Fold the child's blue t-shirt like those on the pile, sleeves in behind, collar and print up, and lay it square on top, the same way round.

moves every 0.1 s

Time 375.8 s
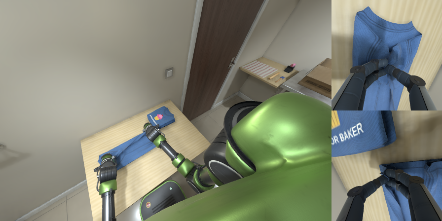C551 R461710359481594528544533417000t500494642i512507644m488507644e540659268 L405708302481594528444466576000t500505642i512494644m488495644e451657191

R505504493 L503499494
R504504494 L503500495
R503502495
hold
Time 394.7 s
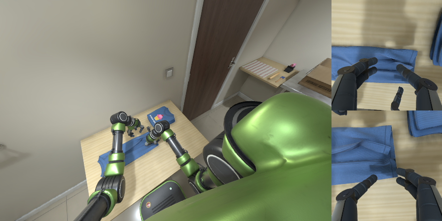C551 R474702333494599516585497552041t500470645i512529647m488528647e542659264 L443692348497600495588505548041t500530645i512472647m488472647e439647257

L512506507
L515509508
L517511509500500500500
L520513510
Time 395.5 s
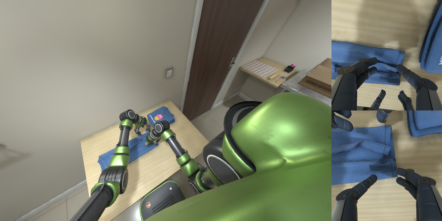C551 R474702333494599516585497552041t500470645i512529647m488528647e542659264 L454699355501600490585505553041t500530645i512472647m488472647e442643264

L515509508
L510506504
hold
hold
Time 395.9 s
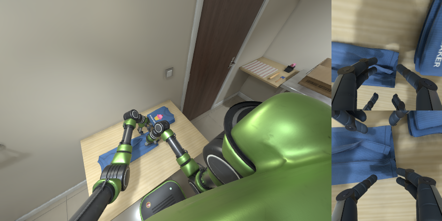C551 R474702333494599516585497552041t500470645i512529647m488528647e542659264 L458702357501600490585505553041t500530645i512472647m488472647e444641266

L500499499
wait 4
L499499499
hold
hold
R499504499500500499500 L499504499
R499509498 L499508498
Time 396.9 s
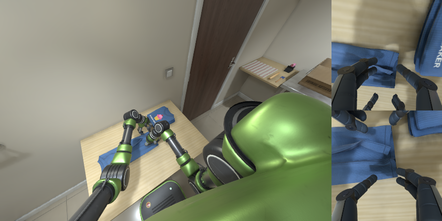C551 R474702333494599516585497552041t500470645i512529647m488528647e542659264 L458703357501600491585504553041t500530645i512472647m488472647e444641267

R499512498 L498512497
R500513498501500499500 L498514497
R500514498 L498514497
R500514498 L499514497
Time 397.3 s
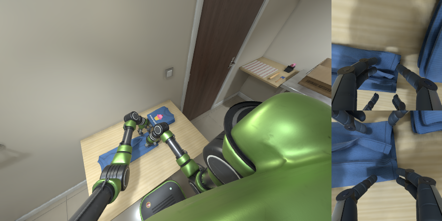C551 R474707333495599517585495552041t500470645i512529647m488528647e542659264 L457707357501600491585504553041t500530645i512472647m488472647e444641266

R500514498 L499513498
R500513498 L499513498
R500511498 L499510498
R500507498 L499508498
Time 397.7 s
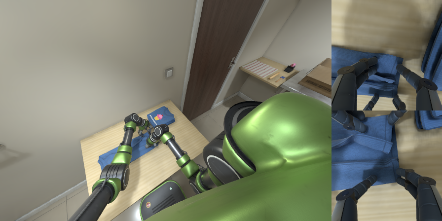C551 R474711333495598517585495552041t500470645i512529647m488528647e543659263 L457711356501600491585504553041t500530645i512472647m488472647e443641267

R500506498 L499506498
R500505498 L500505499
R500506499 L500505499
R500506499501500499500 L500506499
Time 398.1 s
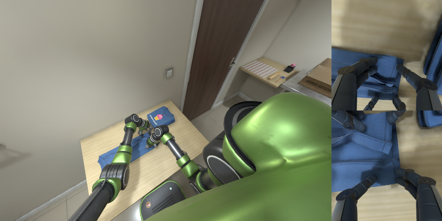C551 R474713333495598517585495552041t500470645i512529647m488528647e543659263 L457714356501600491585504553041t500530645i512472647m488472647e443641267

R500506499 L500506498
R499505499 L500505499
R500503499500500500500
R500502499
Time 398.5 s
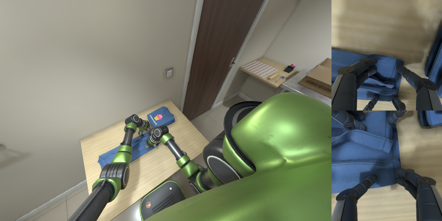C551 R474715333496598517585494552040t500471645i512529647m488528647e543659263 L457715357501600491585504553040t500529645i512472647m488472647e443640268

Rm500501500
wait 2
R499502499t500502500i500497500m500498500 L499501498t500498500i500503500m500503500
R498502498t500510498i500491498m500492498 L498501497t500490498i500508498m500508498
Rt500520494i500484496m500484496 Lt500479493i500516495m500516495
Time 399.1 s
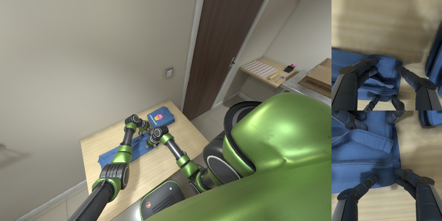C551 R473715333496598517585495552030t500477644i512523646m488524646e543659264 L456715356501600491585504553030t500523644i512477646m488476646e443640268

R498501497t500528488i500477492m500477492 L497501497t500471487i500523492m500524492
R498500497t500523490i500481493m500480494 L497500497t500478490i500519494m500520494
R497499497t500510497i500489497m500489498 Lt500490497i500511497m500511497
R497499497t500500503i500497501m500497501 L498499497t500497501i500506500m500505500
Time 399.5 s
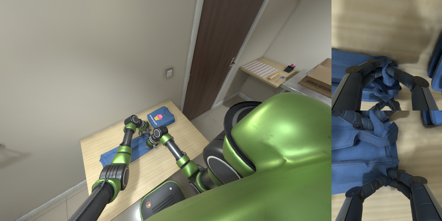C551 R473715332496598517585494552000t500495638i512509642m488508642e543659263 L456715356501600491585504553000t500507638i512489643m488490642e443641267

R497499497501500499500t500498503i500498501m500499501 L498499497t500500503i500503501m500502501
R497500497t500496503i500501501m500502501 L497500497t500501503i500502501m500502501
R497500498t500492504i500504502m500505502 L497500497500500501500
R497500498t500490505i500507503m500507503 L497500497t500501501i500501500m500501500
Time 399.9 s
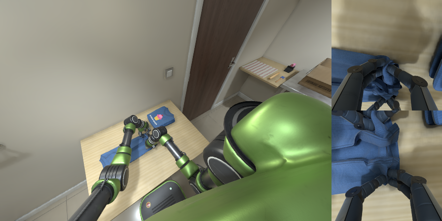C551 R472715332497598518585493552005t500489642i512511644m488511644e543659263 L455715355500600491585505553002t500509642i512490644m488490644e443641266

R497500498 L497500497499500501500t500500501i500502500m500502500
R497500497500500499500t500501500i500499500m500500501 L497501497499500501500t500499500
R497501497t500508497i500492498m500493498 L497501497t500496499i500504499m500504499
R497501497501500499500t500517492i500485494m500485494 L497501497499500501500t500489495i500509496m500510496
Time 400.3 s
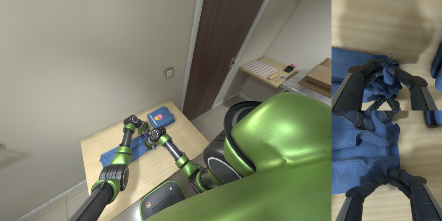C551 R471715331498598518585493552001t500492642i512510645m488510645e542659264 L454715355500599490585506553001t500509642i512491645m488490645e442641266

R497500497501500499500t500522487i500480491m500480491 L497501497t500485493i500513495m500513495
R497500497501500499500t500519489i500483492m500483492 L497501497499500502500t500479488i500518491m500518491
R497500497501500499500i500483492 Lt500478487i500518491m500519491
R498500498501500498500t500519488i500482491m500484492 L498501497t500478487i500518491m500519491
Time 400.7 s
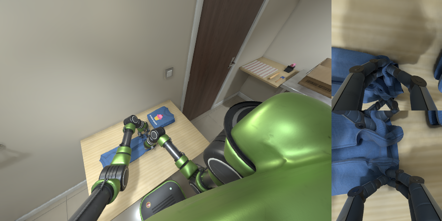C551 R470715331499598519585491552000t500495641i512507644m488506643e542659264 L453715354498599489585508552000t500507641i512493644m488492644e442641266

R498500498m500483492 L499501498499500501500
L499501498
Li500518491
Rt500520488
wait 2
R499497499500500501500 L499498498501500500500
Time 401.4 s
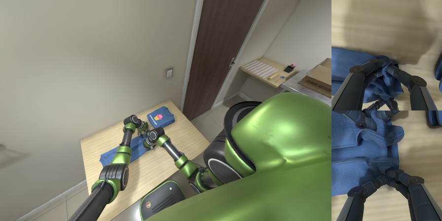C551 R469715330500598519585490552000t500495641i512507644m488506644e542659264 L453715354497599488585509552000t500507641i512493644m488492644e442641267

R499494498 L498495497501500499500
R498492498499500502500 L497492497502500498500
R498491497499500502500 L497491497
R498491497498500503500 L498490497502500497500
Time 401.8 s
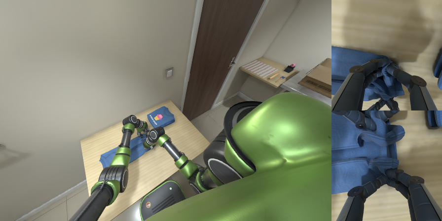C551 R469713330498598519585492552000t500495641i512507644m488506644e542659264 L452713353499599490585506552000t500506641i512493644m488492644e442642264

R497491497 L497490497
R494489496499500502500 L494489495501499497500
R490487493 L490487493501499498500
R487485491 L487485491502499497500
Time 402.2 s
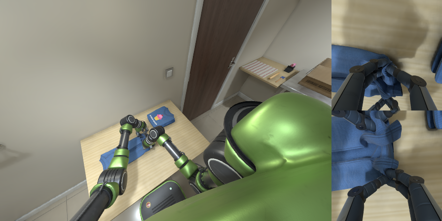C551 R467710329496598517585494552000t500495641i512507644m488506644e542659264 L451710352502600491585503553000t500506641i512493644m488492644e441644262

R486485490 L486484490
R486484490 L486484490502500498500
R487485491 L486485490501500498500
R487485491 L486485490501500498500
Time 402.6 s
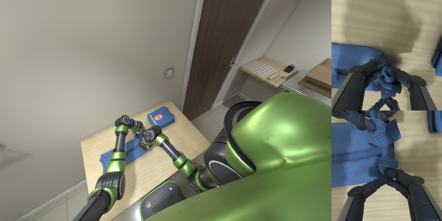C551 R463705326496598517585494552000t500495641i512507644m488506644e542659266 L446705350504600493585500553000t500506641i512493644m488492644e439647258

R487485491 L486485491501500497500
R486485490 L486485490501500497500
R486484490 L486485490
R486484490 L486484490502500498500
